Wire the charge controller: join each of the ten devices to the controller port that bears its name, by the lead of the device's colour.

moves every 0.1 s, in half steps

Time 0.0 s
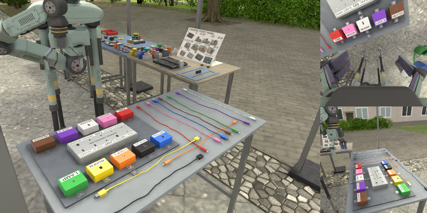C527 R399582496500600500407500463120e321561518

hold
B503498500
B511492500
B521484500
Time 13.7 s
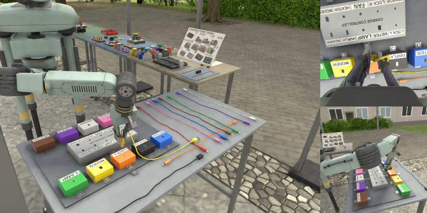C527 R465630439488597521586500551017e382571428

R475484454503572501500
R474494448503574501500
R474500443503574501500e444514489
R473500442500574500500e442518490
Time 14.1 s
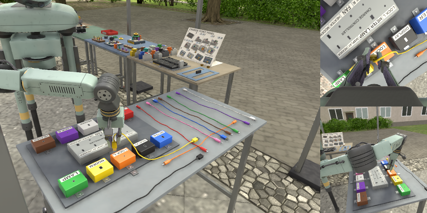C527 R460627428500597526600500499017e371570427

R473502442500574500500
R475500445502572499500
R476500447502570499500e451500501
R477504449502566499500e453514498
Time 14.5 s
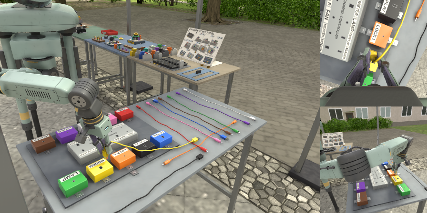C527 R455628416514596523585500447017e359570427

R484510466500548500500e467514497
R494514485500528500500e484504500
R500512496500516500500
R499508498500506500500
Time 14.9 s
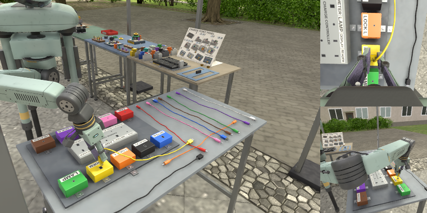C527 R453630411520596519568500427017e354572427

R500504500500502500500
R500500500500502500500
R500500500
hold
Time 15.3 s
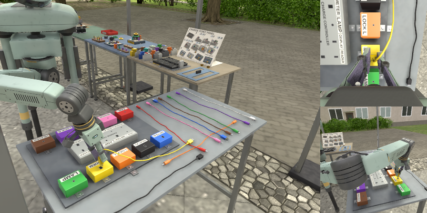C527 R452631411520596519567500426017e354572427

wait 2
R497502499
R495504498
R495506498
R497508499
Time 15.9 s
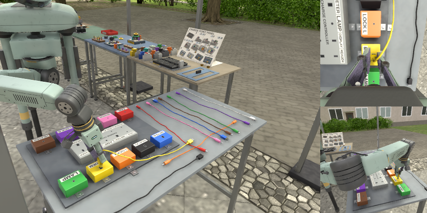C527 R452631411520596519567500426017e353572427

R499510498
R500512500
R500512500
R500512500
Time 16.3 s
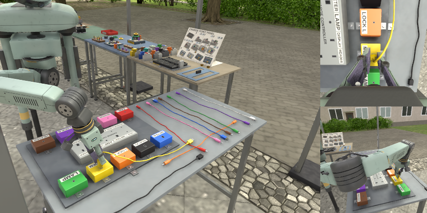C527 R452633411520596518567500426017e353573427

R500516500
R500520500
R500526500
R500528500502500499500
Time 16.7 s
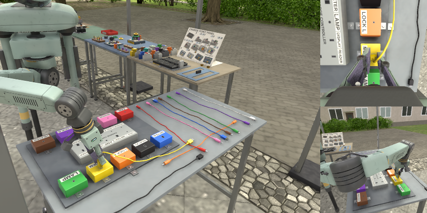C527 R452634411521596518567499426017e353573426

R500526500
R498522501
R500524500
R499526498501500502500
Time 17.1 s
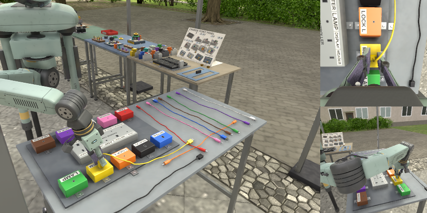C527 R452636411522596518567499426017e352574426

R499522498
R497524499
R497526499
R497530499
R497532499
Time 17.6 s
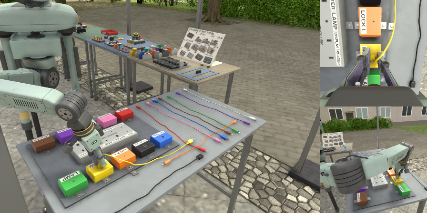C527 R452636411522596518567499426017e352574426

R501504497500500500500
R499502498501500502500
hold
hold
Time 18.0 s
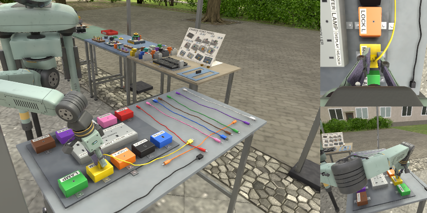C527 R452636411521596519567500426017e353574426

hold
hold
hold
R497500499
hold
hold
R500500500500500500500
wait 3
R500500500500500500510
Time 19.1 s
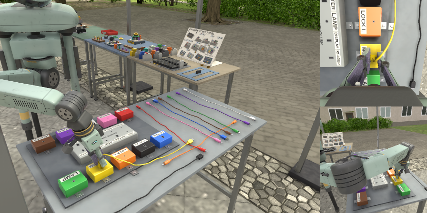C527 R452636411522596519567499426017e352574426

hold
hold
R500500500
R499494498
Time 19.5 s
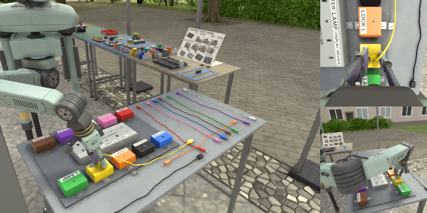C527 R452636411522596519567499426027e352574426

R494478497501500502500
R485458490
R475438479
R465426469498500501500e484482508
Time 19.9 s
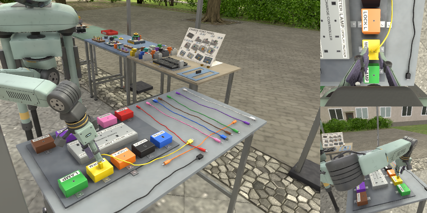C527 R448625407521596519567500426027e351570428

R457420462496500505500e487492505
R463416465489496513500e506482506
R490414490476486527500e549458510
R526420518467470531503e581444516
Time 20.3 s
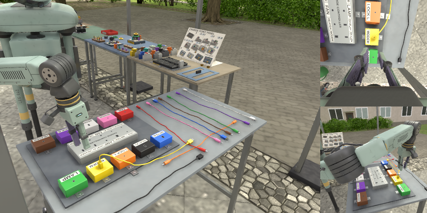C527 R443607403508599507572500431027e353565429

R559450543475446520500
R577484554489430508500
R583498558497424504500
R582500560498424501500
